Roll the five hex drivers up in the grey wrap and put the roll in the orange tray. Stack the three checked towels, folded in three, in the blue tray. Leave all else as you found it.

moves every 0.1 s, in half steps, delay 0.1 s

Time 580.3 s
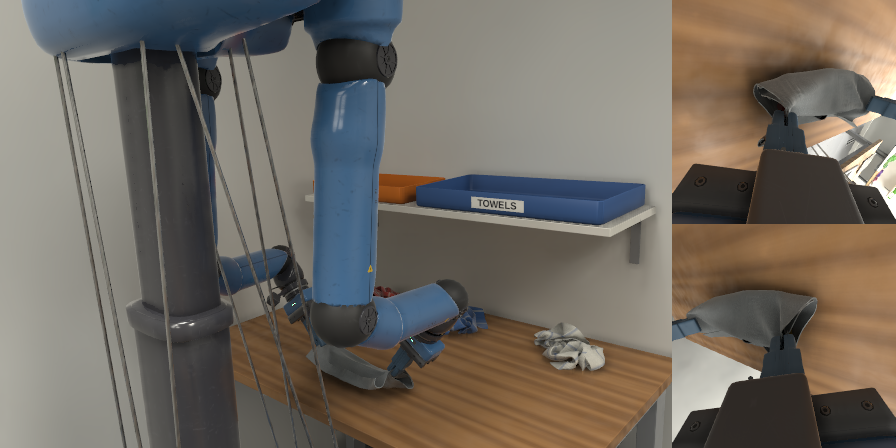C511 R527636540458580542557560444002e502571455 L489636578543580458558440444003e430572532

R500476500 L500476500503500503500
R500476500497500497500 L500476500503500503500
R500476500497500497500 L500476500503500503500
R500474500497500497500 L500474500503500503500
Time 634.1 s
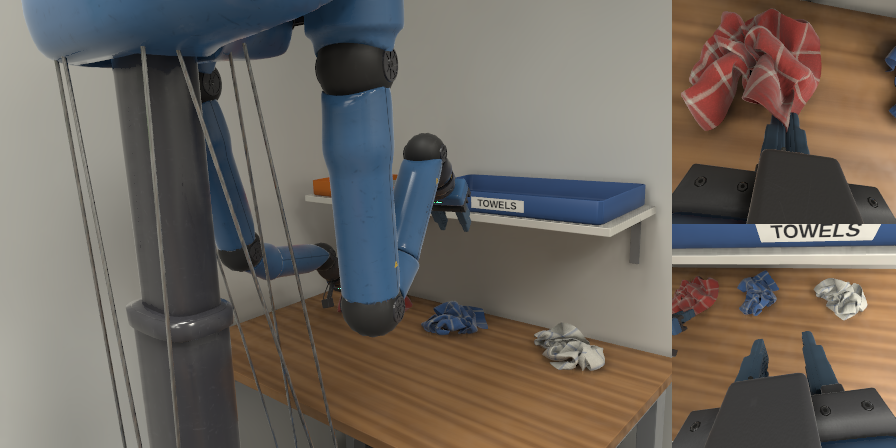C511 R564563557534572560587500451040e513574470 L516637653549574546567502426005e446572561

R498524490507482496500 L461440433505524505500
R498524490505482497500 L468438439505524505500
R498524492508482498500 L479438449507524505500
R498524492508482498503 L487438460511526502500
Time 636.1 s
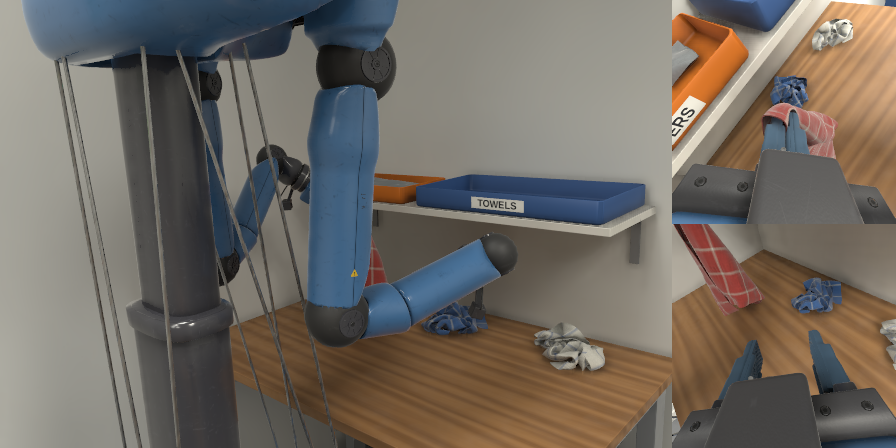C511 R561591550485544589599501517054e500573461 L511559612582556511478549416005e437574548

R496520499509484502500 L524412478515526486500
R496522499509484502500 L524410478515526486500
R496520499509484502500 L524408478516526488500
R496518499509484502500 L524412478514524489500
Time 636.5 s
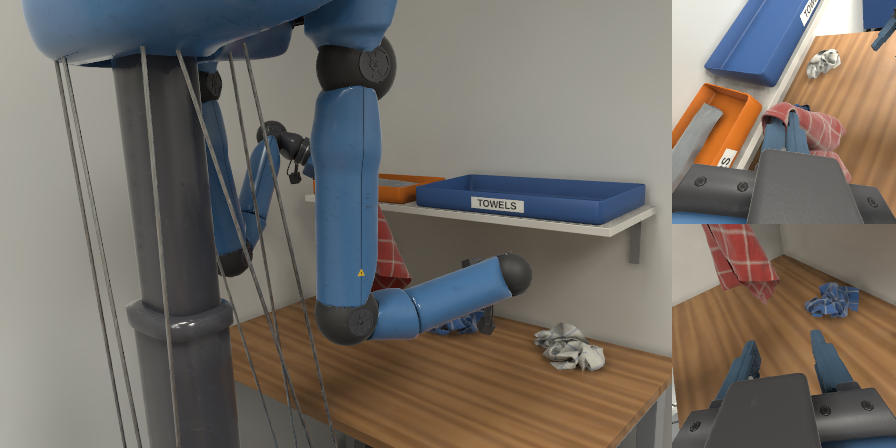C511 R560595550472537589595500530058e504574463 L516539607588547500468561428005e443572560

R496514499507486503500 L518428482512520489500
R498510498505490503500 L512450487508514492500
L507474492
L502492498500502498500
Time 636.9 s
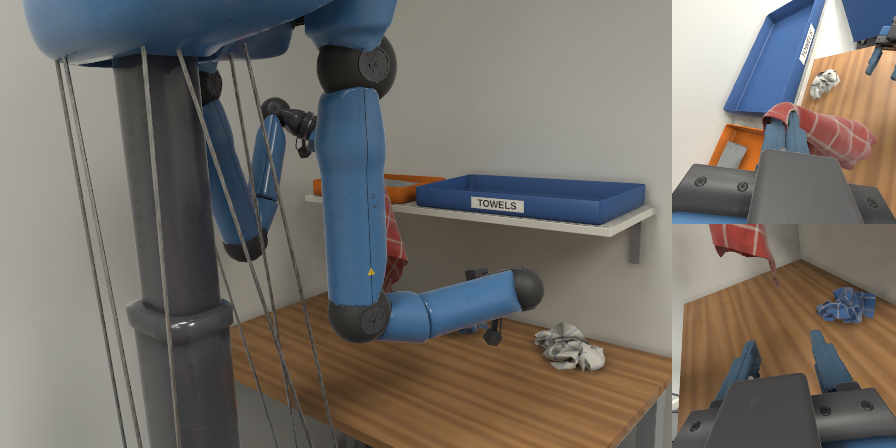C511 R559599550462531587592500539058e509574466 L520524604591541491462570439005e449568572

hold
L498500500500500500500
hold
hold
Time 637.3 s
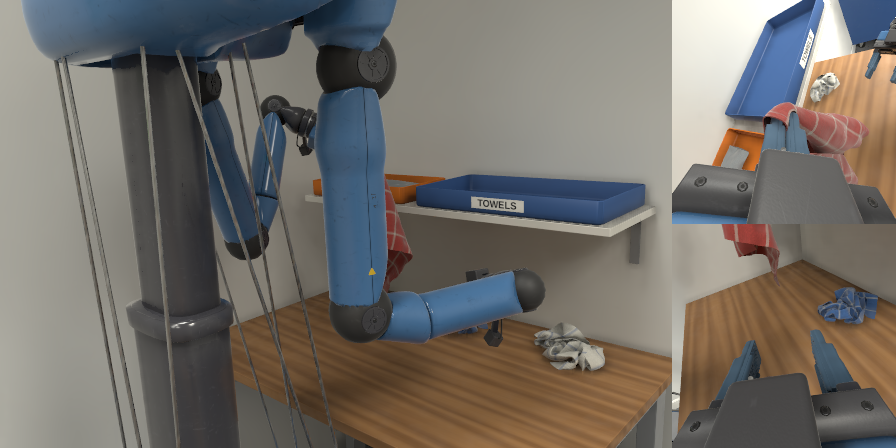C511 R559599550462531587592500540058e509574466 L521523603591541490462570439005e450568573

hold
hold
hold
hold
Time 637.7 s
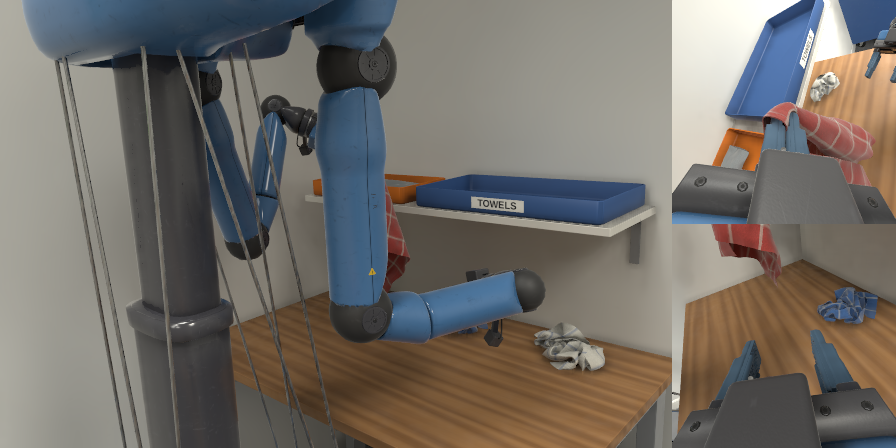C511 R559599550462531587592501540058e509574466 L521523603591541490462570439005e450568573

hold
hold
hold
hold
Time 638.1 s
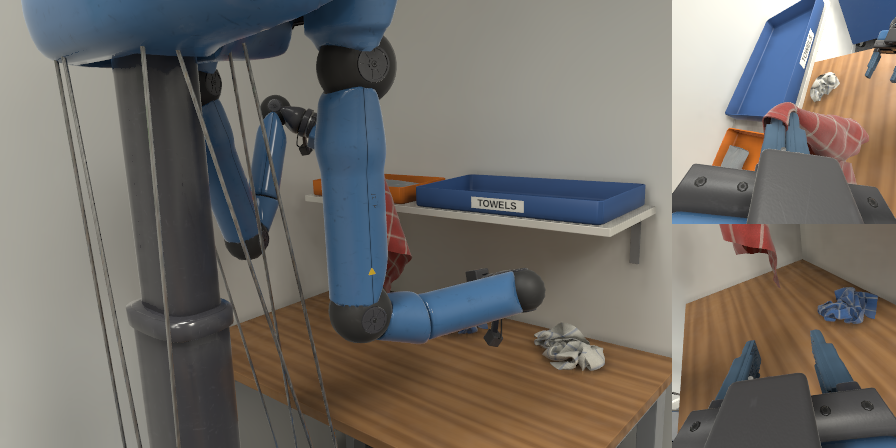C511 R559599550462531587592501540058e509574466 L521523603591541490462570439005e450568573

hold
hold
hold
hold
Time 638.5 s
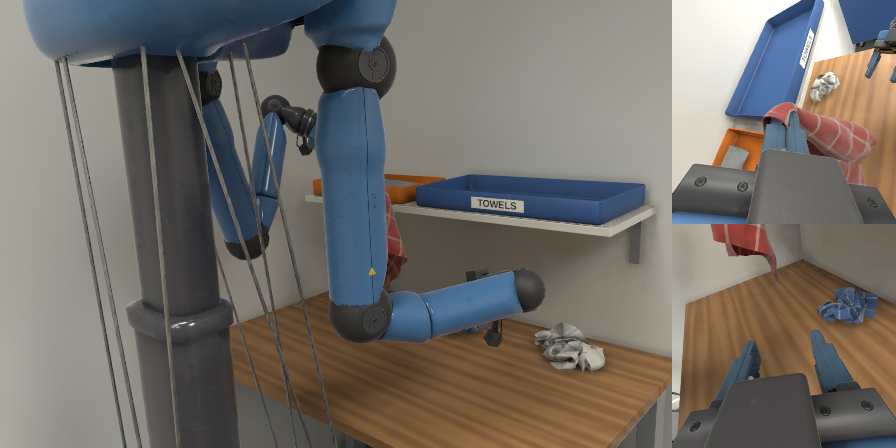C511 R559599550462531587592501540058e509574466 L521523603591541490462570439005e450568573

hold
hold
hold
hold
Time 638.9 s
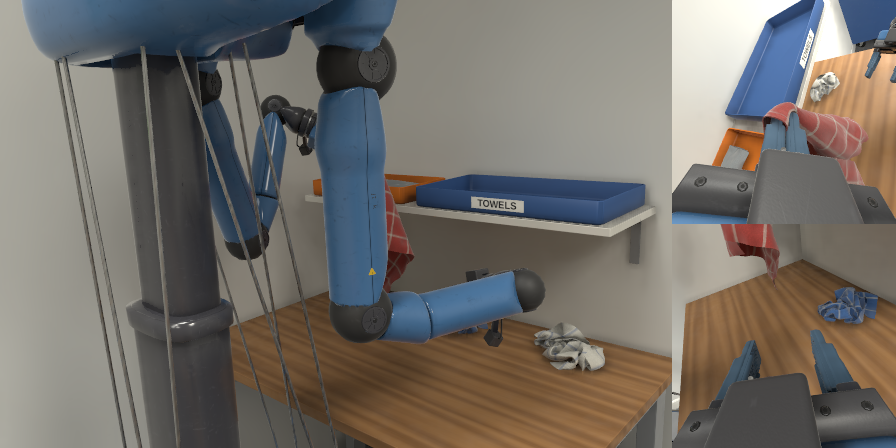C511 R559599550462531587592501540058e509574466 L521523603591541490462570439005e450568573

hold
hold
hold
hold
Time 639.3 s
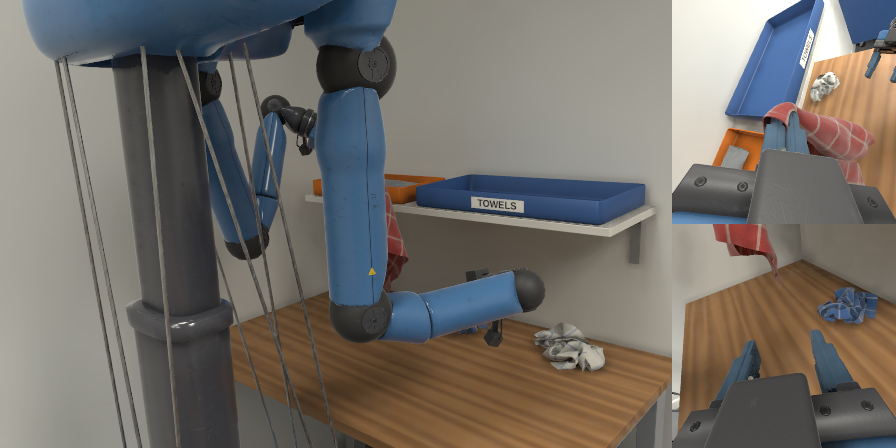C511 R559599550462531587592501540058e509574466 L521523603591541490462570439005e450568573

hold
hold
hold
hold
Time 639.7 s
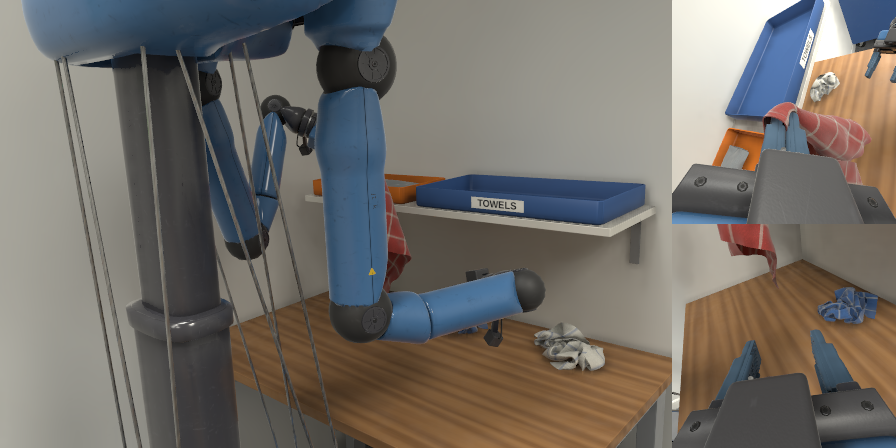C511 R559599550462531587592501540058e509574466 L521523603591541490462570439005e450568573

hold
hold
hold
hold
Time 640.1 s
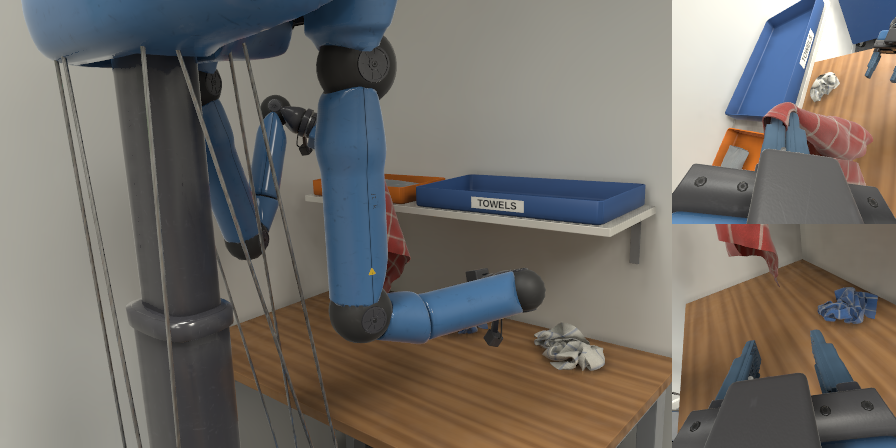C511 R559599550462531587592501540058e509574466 L521523603591541490462570439005e450568573

hold
hold
hold
hold
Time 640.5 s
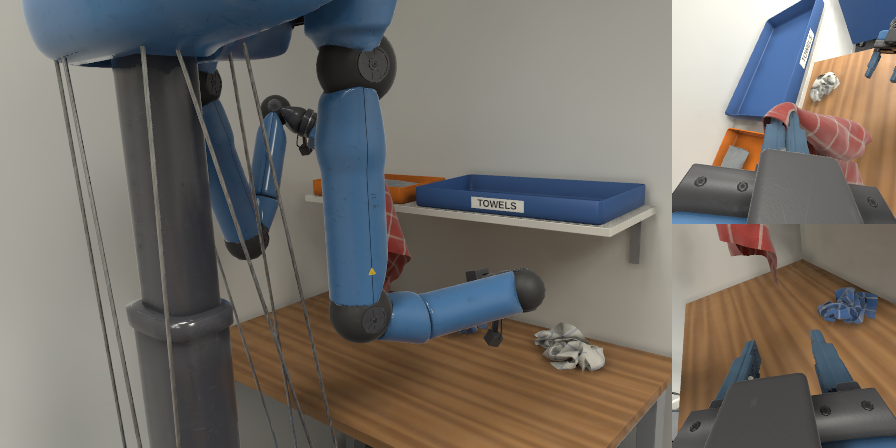C511 R559599550462531587592501540058e509574466 L521523603591541490462570439005e450568573

hold
hold
hold
hold
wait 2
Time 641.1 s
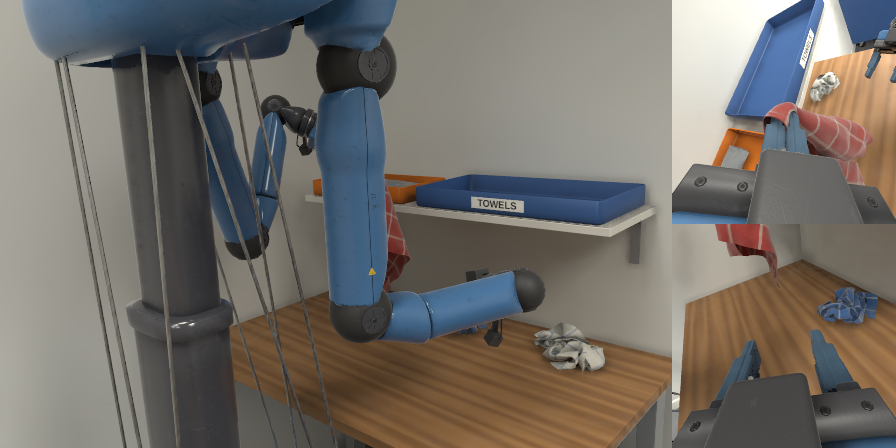C511 R559599550462531587592501540058e509574466 L521523603591541490462570439005e450568573

hold
hold
hold
hold
hold
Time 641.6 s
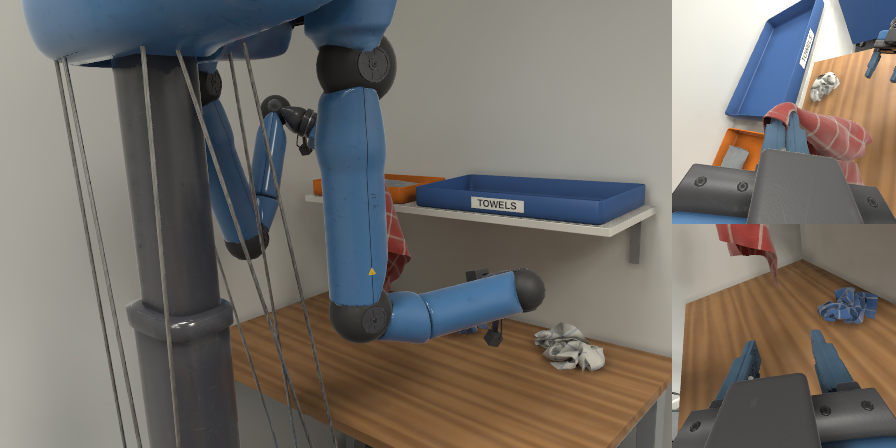C511 R559599550462531587592501540058e509574466 L521523603591541490462570439005e450568573

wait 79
R486500511507500503500
R470500523515502505500
R456502534520502508500
R446502543525502511497
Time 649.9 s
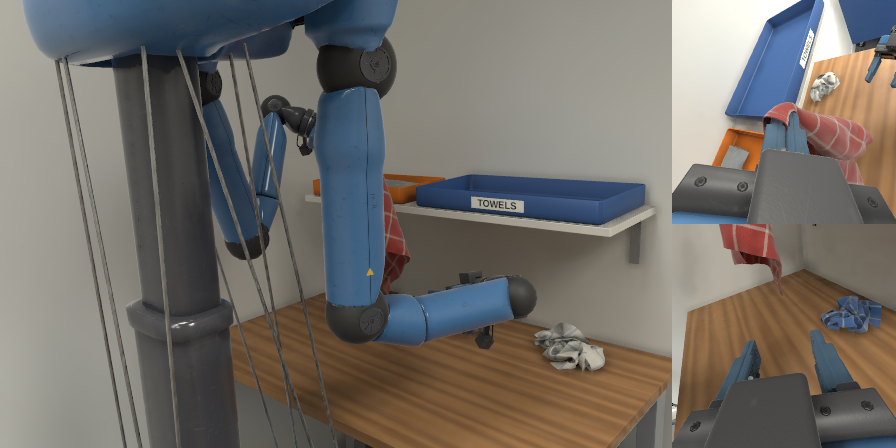C511 R555599553462523590592500539058e507574465 L521523603591541490462570439005e450568573

R442500545527502510500
R444498545529502510496
R442500545529502512500
R442502543527502512500
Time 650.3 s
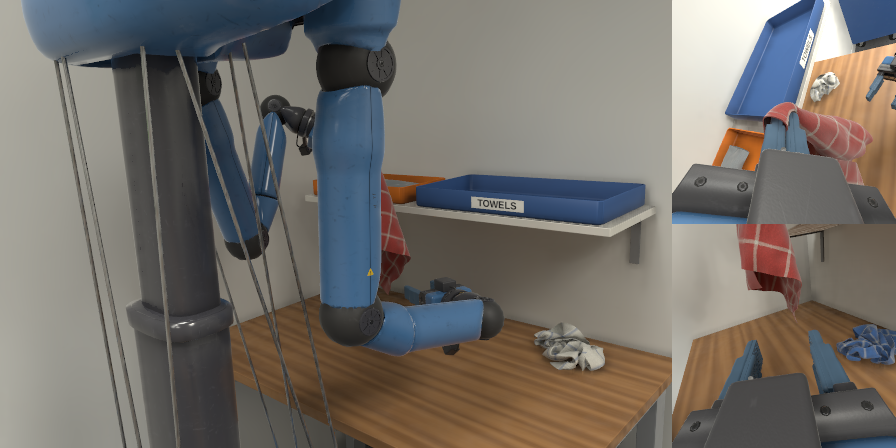C511 R543599564462501593593499538054e505574462 L521523603591541490462570439005e450568573

R444500543527502512500
R444500543527502512496
R444500543527502510500
R446502543527504510500
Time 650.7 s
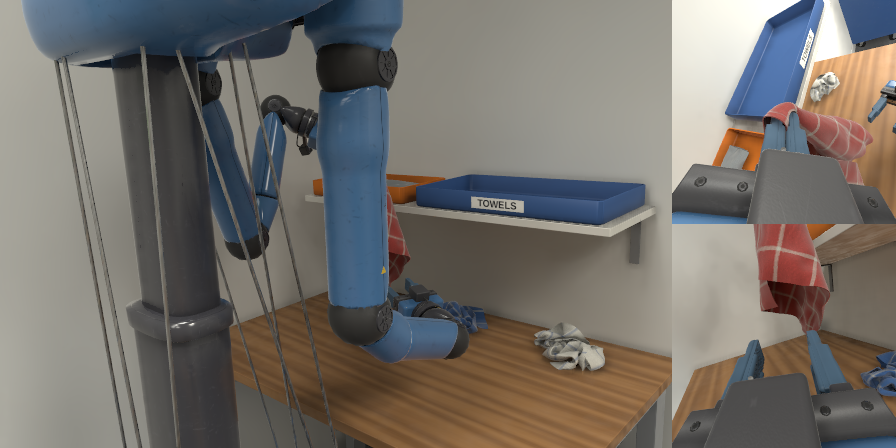C511 R530599574465478591593500536050e509574463 L521523603591541490462570439005e450568573

R456502534523502509500
R470500523516500507500
R484498512
hold
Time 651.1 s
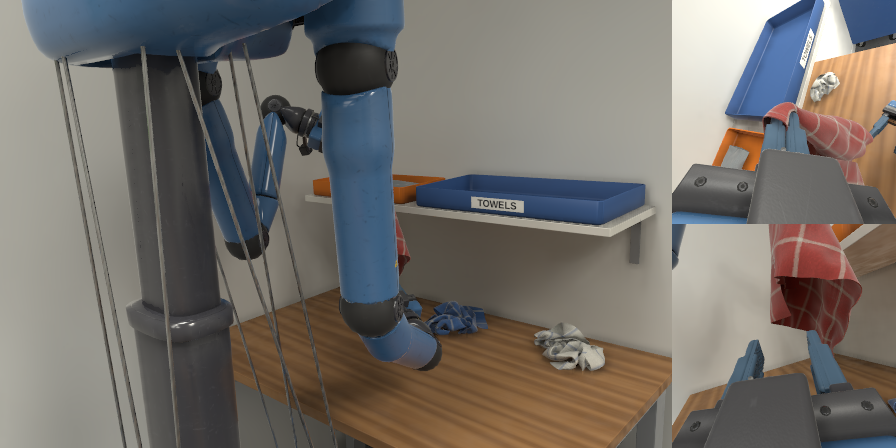C511 R522600581468463587594501535050e513574471 L521523603591541490462570439005e450568573

hold
hold
hold
R500500500
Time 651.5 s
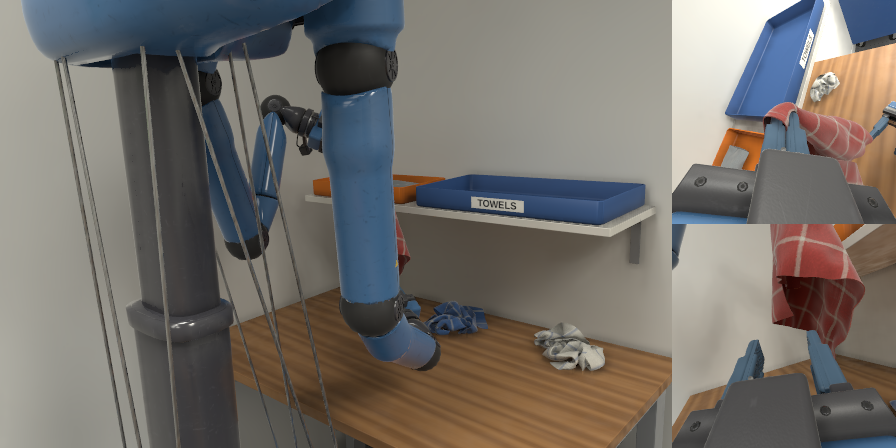C511 R521599581468463587594500535050e514574471 L521523603591541490462570439005e450568573

hold
hold
hold
hold
hold
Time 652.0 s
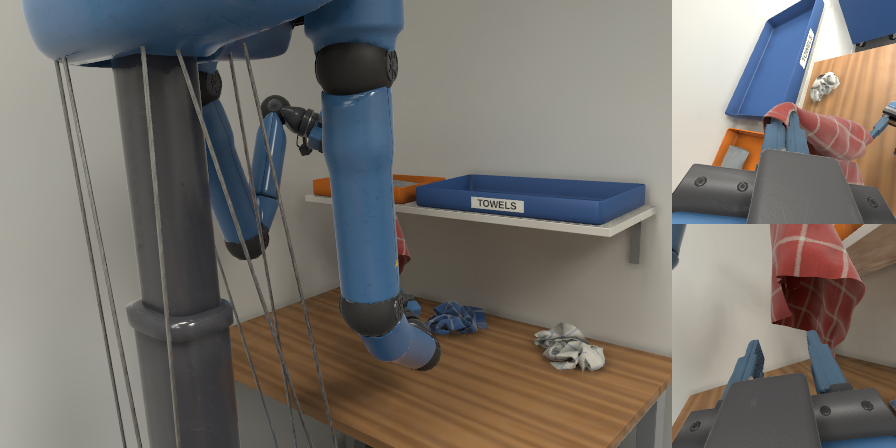C511 R521600581468463587594500535050e514574471 L521523603591541490462570439005e450568573

hold
hold
hold
hold
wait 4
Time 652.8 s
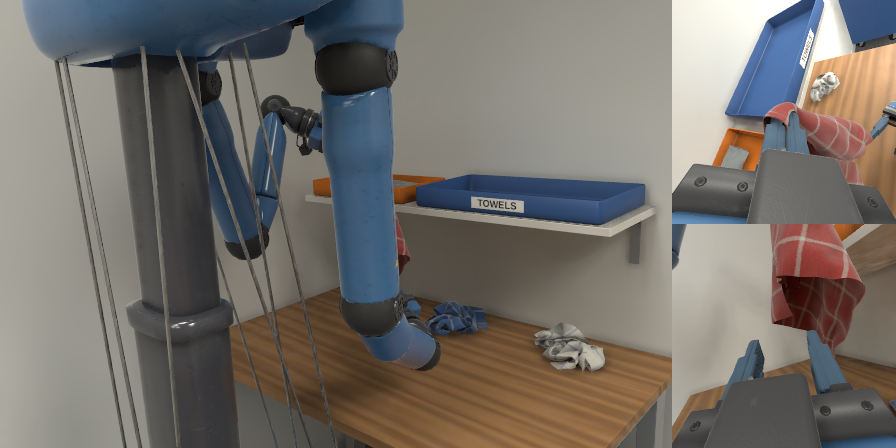C511 R521600581467463587594500535050e514574471 L521523603591541490462570439005e450568573

hold
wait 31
R497494515504496501497
R493490532507492503495
R489486545509490504500
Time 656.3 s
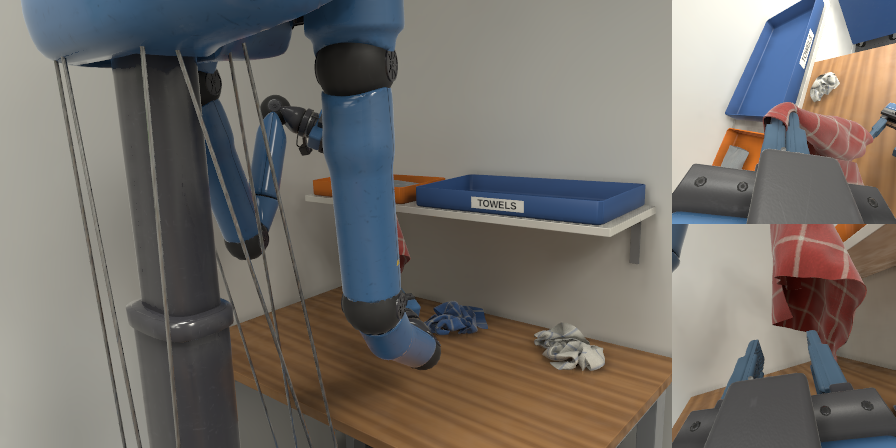C511 R521599583466461585593500537050e514574473 L521523603591541490462570439005e450568573

R487482552511486506500
R484480551511486506500
R483480545509488504500
R481480537505492503500
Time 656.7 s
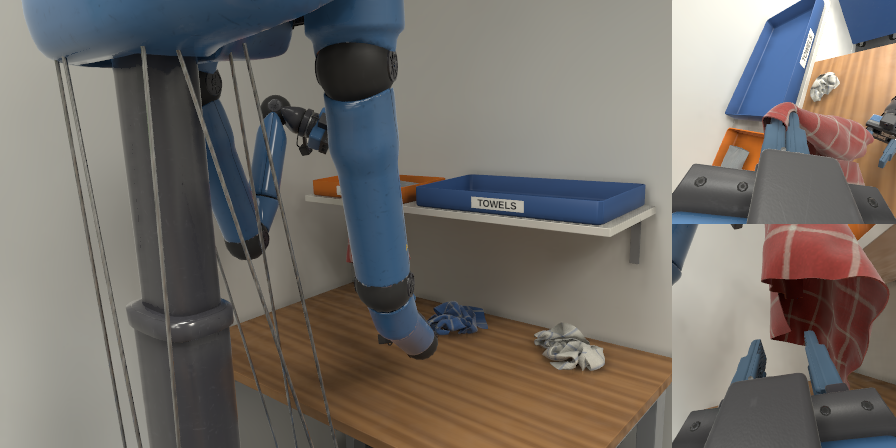C511 R518595594460452578589500546045e520571489 L521523603591541490462570439005e450568573

R483478532502496502500
R482478531502498502500
R484478528502498502500
R486484519
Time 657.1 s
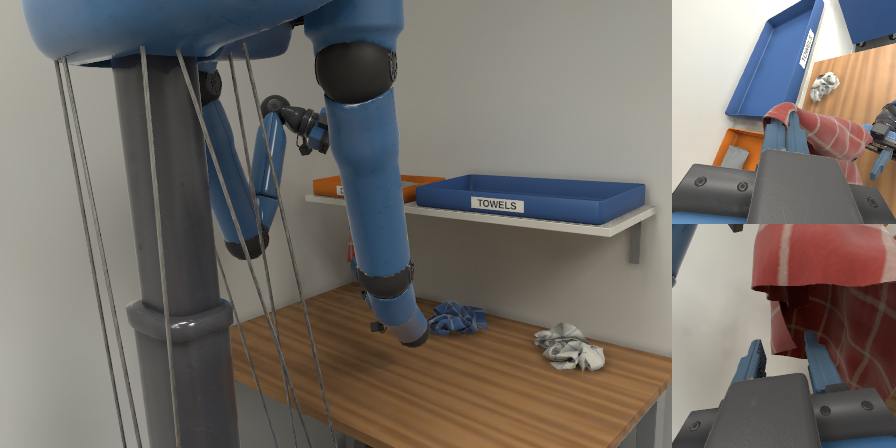C511 R514590601458449575587501549045e521568498 L521523603591541490462570439005e450568573

R490488512502500500500
hold
R498498500
hold
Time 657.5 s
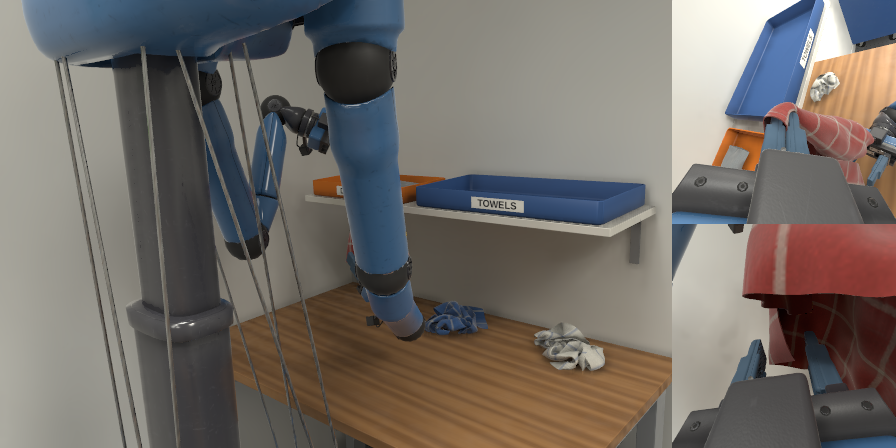C511 R512588604458449575587500549045e521567500 L521523603591541490462570439005e450568573

hold
hold
hold
hold
